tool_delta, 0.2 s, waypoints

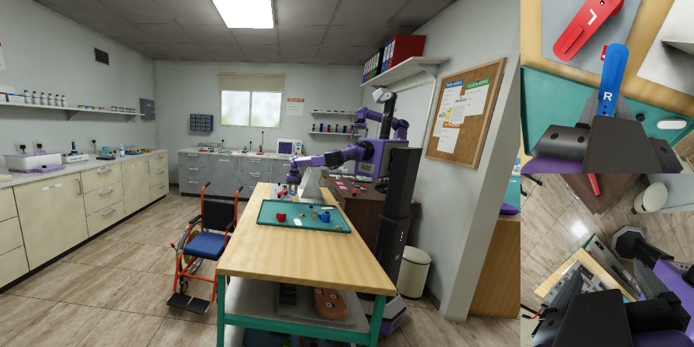R 829 62 1839, 0 100 0, 80 0 -59, 94. L 248 441 1441, 0 100 0, 100 0 4, 31. Base. Camera 523, 1 22 98, 100 -5 0

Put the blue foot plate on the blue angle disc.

R501500500500500500500 L582477488501501488469
